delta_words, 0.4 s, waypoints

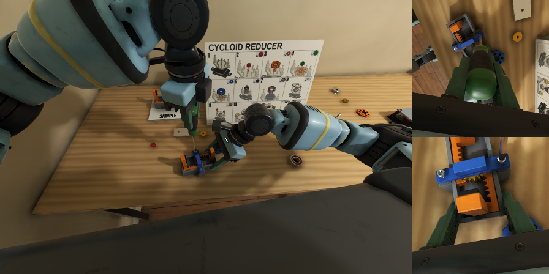R 18 444 213, -59 79 -18, -29 0 96, 56. L -35 261 236, 0 100 -1, 39 1 92, 29. Base. Camera 466, 0 82 57, 100 0 0

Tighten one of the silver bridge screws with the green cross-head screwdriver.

R right 0 tipaway 0 close 10 L right 2 down 3 away 1 cw 53 close 29 B500500500
